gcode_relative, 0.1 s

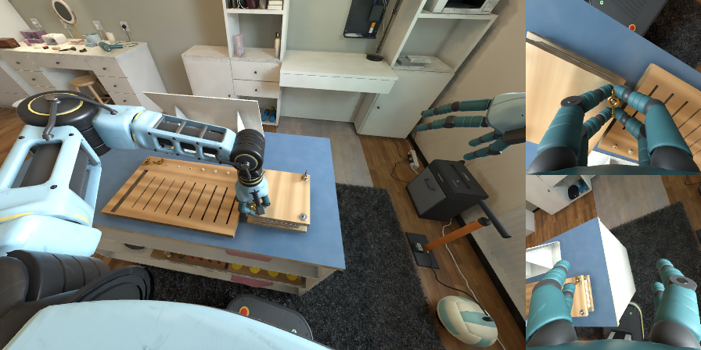R 554 -284 1092, 51 27 -82, -7 -93 -35, 112, tips 19 -66 131, 19 66 131, -19 66 131, -19 -66 131. L 374 128 871, 0 0 -100, -55 83 0, 0, tips 18 6 130, 19 -6 131, -19 -7 130, -19 6 130. Base. Head 17 50. Camera 127 22 1332, 62 19 -76, 29 -96 0

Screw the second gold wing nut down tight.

T2 M100 (thumb) 0.0 20.5 15.9
T2 M100 (index) 0.0 -29.1 28.6
T2 M100 (middle) 0.0 -28.9 27.6
T2 M100 (ring) 0.0 27.2 27.6
